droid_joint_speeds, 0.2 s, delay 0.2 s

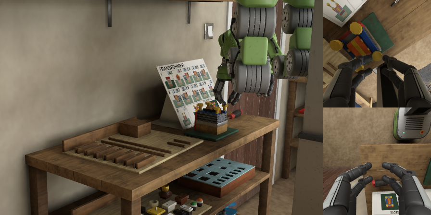R joints 51 -24 89 48 61 -149 -79, 332 -504 135, 0 0 -100, 0 100 0, 22, tips 18 -19 147, 18 19 147, -18 19 147, -18 -19 146. L joints -54 -3 90 20 49 -134 156, 354 -179 146, 0 0 -100, -61 -79 0, 23, tips 18 19 147, 18 -19 147, -18 -19 147, -18 20 147. Torso joints 756. Base. Camera -513 1476 536, 57 -79 -22, -81 -59 2

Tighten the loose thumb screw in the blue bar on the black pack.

[0.00, -0.01, 0.00, 0.00, 0.00, 0.00, 0.00, 0.82, 0.000, 0.000, 0.000, 0.000, 0.000, 0.000, 0.000, 0.000, 0.000, 0.000, 0.000, 0.000, 0.00, -0.01, 0.01, 0.00, 0.00, 0.00, 0.00, 0.84, 0.000, -0.010, 0.000, 0.000, 0.016, 0.000, 0.000, 0.013, 0.000, 0.000, -0.013, 0.000, 0.000, 0.000, 0.000, 0.00]
